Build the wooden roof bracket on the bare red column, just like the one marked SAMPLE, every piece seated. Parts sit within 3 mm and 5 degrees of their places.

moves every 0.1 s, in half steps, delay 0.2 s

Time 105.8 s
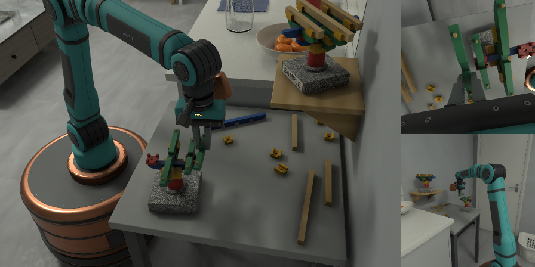C541 R487660424500600499401500516013

R482488507
R460480511500498500500
R427480519501496498500
R398486524501494498500
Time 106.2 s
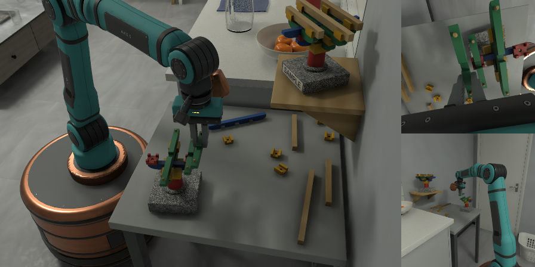C541 R484658425499600499401499515013

R379496529
R374502531502496501500
R388508529502496501500
R409514525
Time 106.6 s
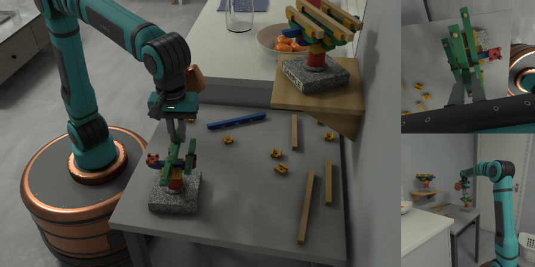C541 R469657428501600499401501513013

R441522516
R467526510
R485520505
hold
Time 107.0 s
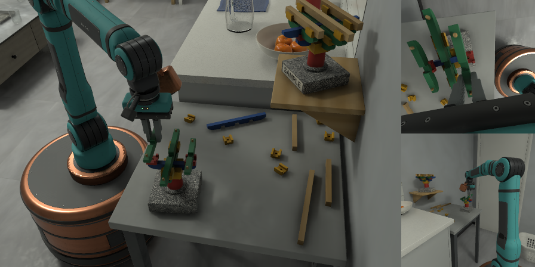C541 R456660432501600500401501511013

hold
hold
hold
R499510502
R499520502
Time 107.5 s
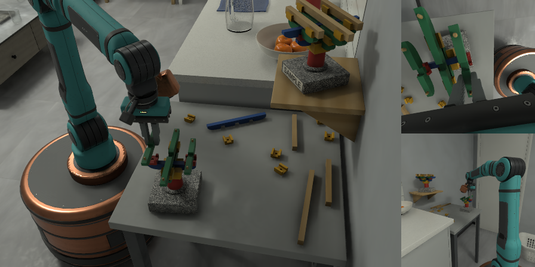C541 R455662432500600500401500511013

R499526502
R499524502
R498520504
R497516503
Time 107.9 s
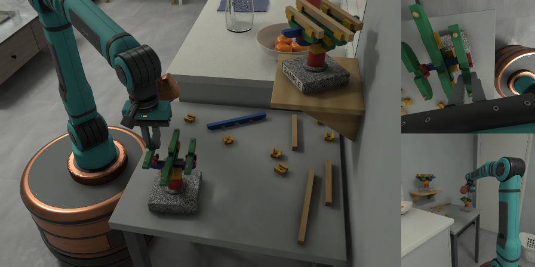C541 R455665432500600500401500511013

R497512501
R497506501
R499502502
hold
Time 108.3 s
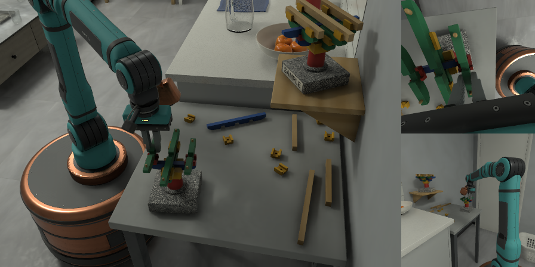C541 R455668432500600500401500511013

R498498504500498500500
hold
hold
hold
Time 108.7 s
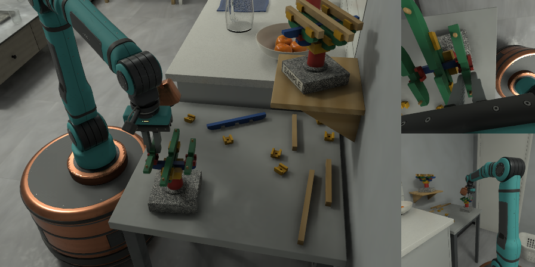C541 R455669432500600500401500511013

R499498502500500500510
hold
hold
hold
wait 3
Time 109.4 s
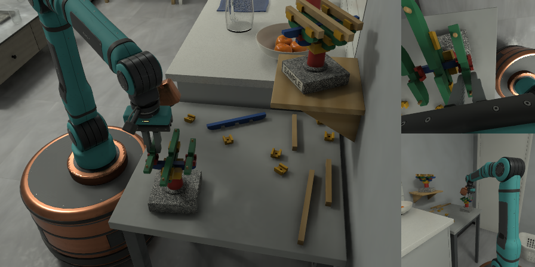C541 R455669432500600500401500510016

hold
R497488501
R497472501
R498456504500502500500
R503446508500504500500
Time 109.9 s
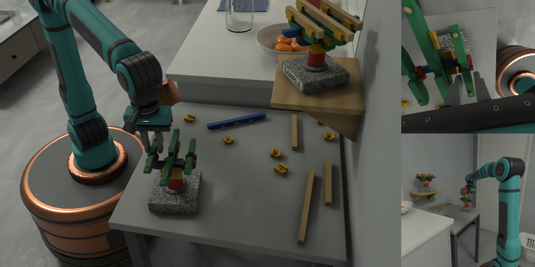C541 R455668432500600500401500510023

R513446521500510500500
R530456537500520500500
R548472557500530500500
R564488575500538500500
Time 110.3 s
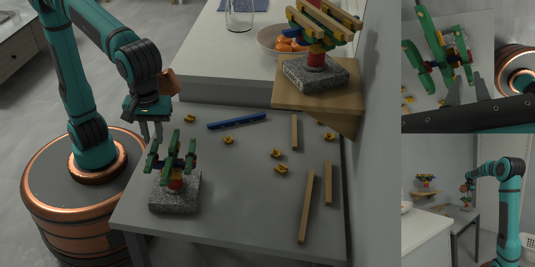C541 R457660434500600500401500515023

R572502587499544497500
R574516592499546497500
R572526596501548498504
R570538597501548498500
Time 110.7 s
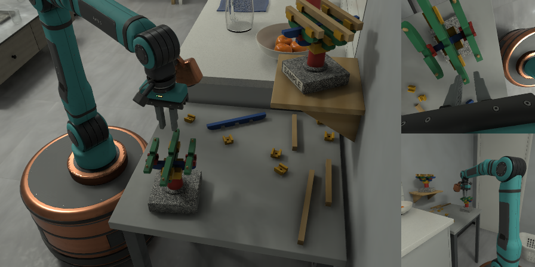C541 R466659445500600500406500534023

R568548601501550498500
R568552601501550498500
R566556602501550498500
R566558600501550498500
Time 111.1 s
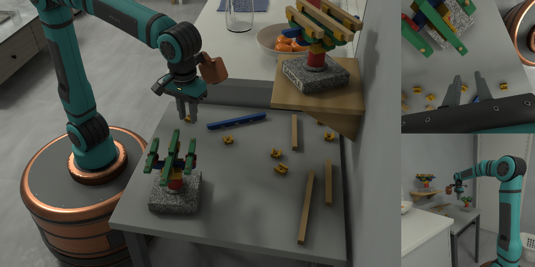C541 R478665460500600500419500559027

R566560602501550498500
R567560602501550498500
R567562602501548498500
R568564601501548498500
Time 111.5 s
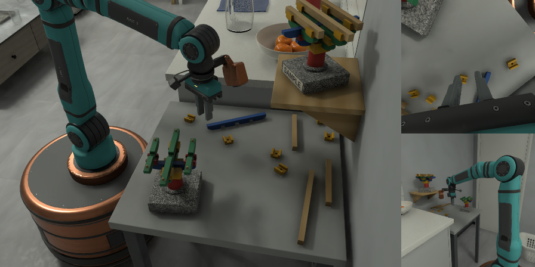C541 R489675476500600500439500579027

R565562593501546498500
R563558583501542498500
R553550566501534498500
R540542545500524500500
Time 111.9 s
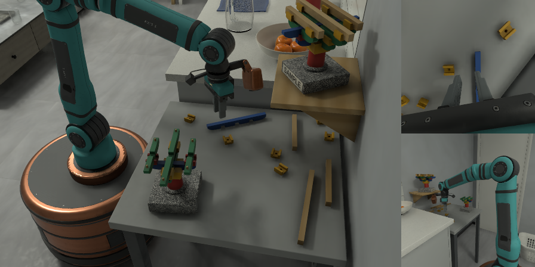C541 R501686491500600499462500592027

R523530527502514501500
hold
R502504505
hold
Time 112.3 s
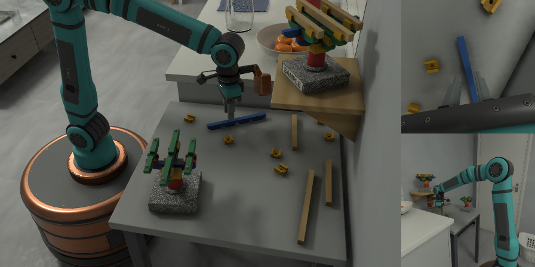C541 R507692498500600500475500597027

hold
hold
hold
R500500500
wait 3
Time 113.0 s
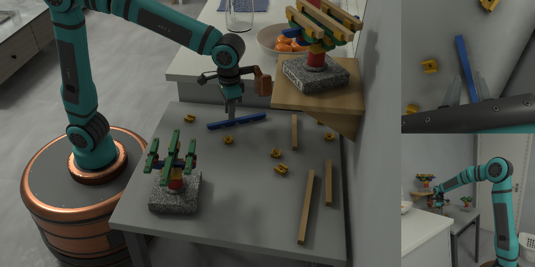C541 R508693498500600500475500597027

hold
R497512501
R497528501
R497538501
R499536502
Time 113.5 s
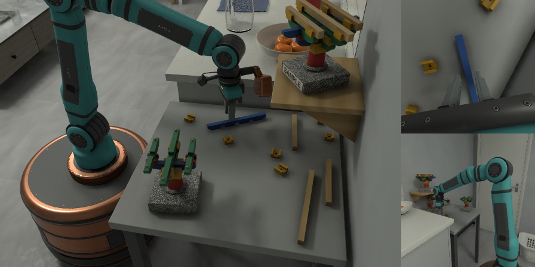C541 R507694498500600500475500597027

R499528502
R499518502
R497510501
hold
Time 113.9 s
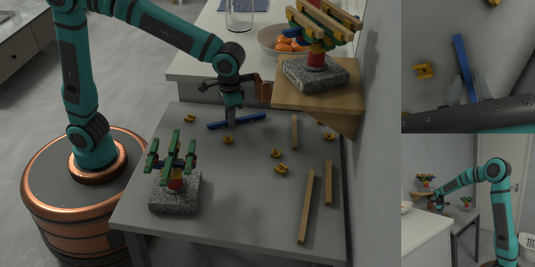C541 R508700498500600500475500597027

hold
R500498500498500499473
hold
hold
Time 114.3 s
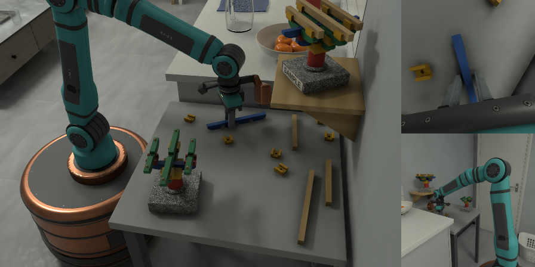C541 R507701498500600500475500597027

hold
R497496501
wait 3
R497486501
R497474501
R497460501
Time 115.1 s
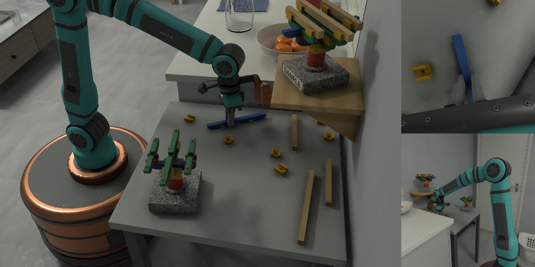C541 R507701498500600500475500597013

R497452501
R490448493
R479446483500502500500
R463440460500506500500
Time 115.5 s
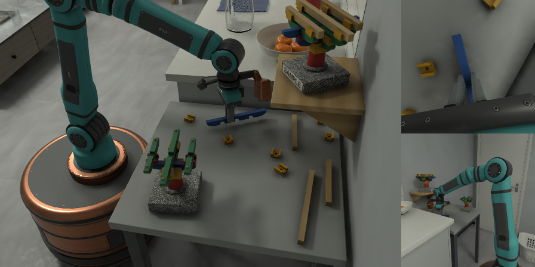C541 R507696498500600500475500597013

R448432439501510498500
R437424419500514500500
R432420408500516500500
R430416403497516501500
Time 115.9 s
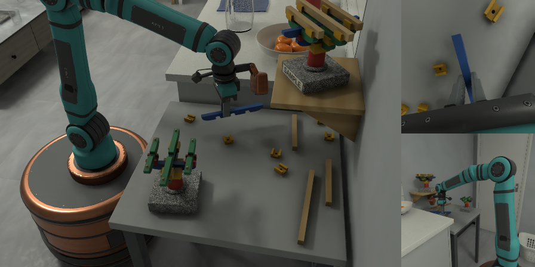C541 R501686492501600500478500598013

R429416401497516501500
R430418399499516502500
R433418398499516502500
R434424398499516502500
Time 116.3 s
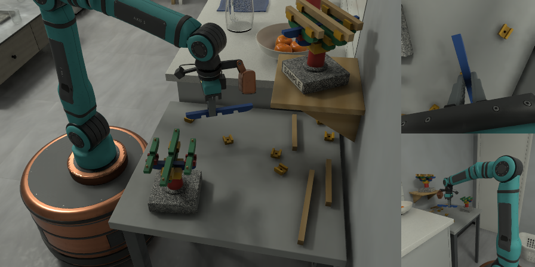C541 R490673476501600500487500599013

R437430404499514502500
R444442416499512502500
R456456434500510500500
R472474458
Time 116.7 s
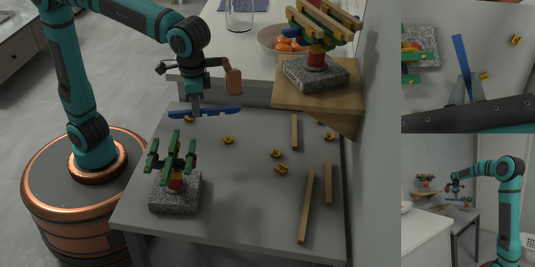C541 R481662462500600500495500600013

R485486479
hold
hold
hold
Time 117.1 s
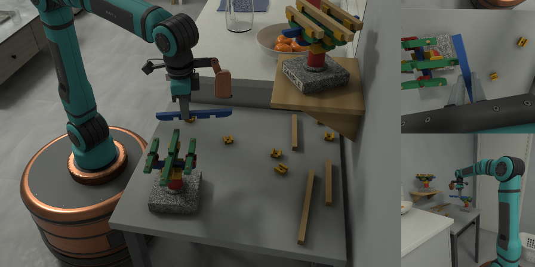C541 R475657453500600501499499600013

R490490487500502500500
R479486467500504500500
R464484437500508500500
R452490413500510500500
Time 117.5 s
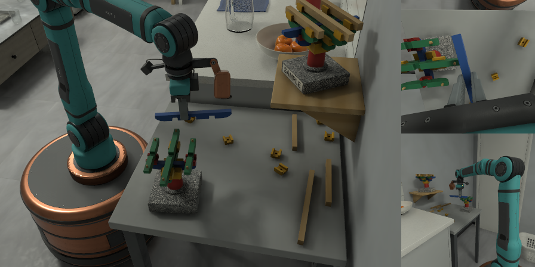C541 R475656451500600500500500600013

R445496394498512499500
R443504389498512499500
R448508402497510501500
R457516421497508501500
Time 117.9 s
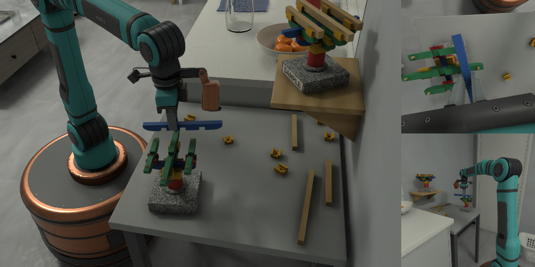C541 R466655435501600501506499600013

R471522451
R483526473
R493520491500502500500
hold
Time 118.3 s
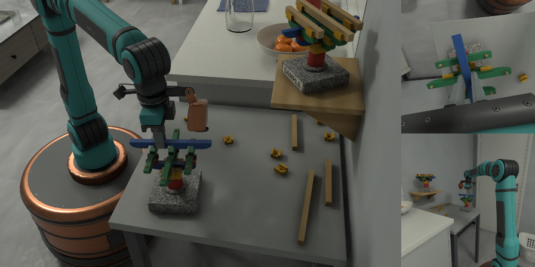C541 R461659425500600500510500600013

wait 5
R498496504
hold
hold
R498508504
R498520504
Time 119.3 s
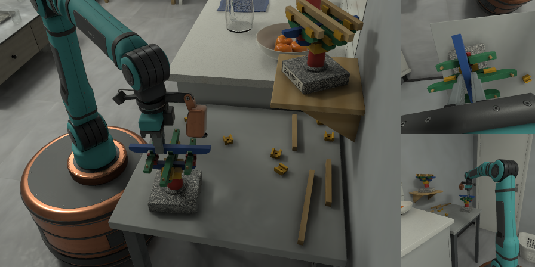C541 R461660424500600500511500599013

R498526504499500497500
R497524503
R497518501
R497514501
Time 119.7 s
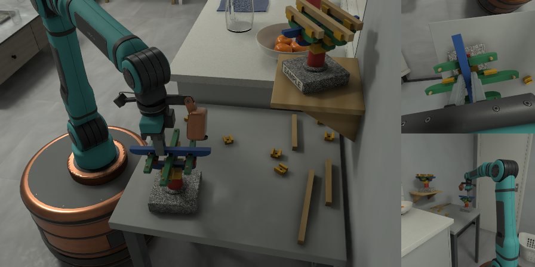C541 R461663424500600500511500599013

R499510502
hold
hold
hold
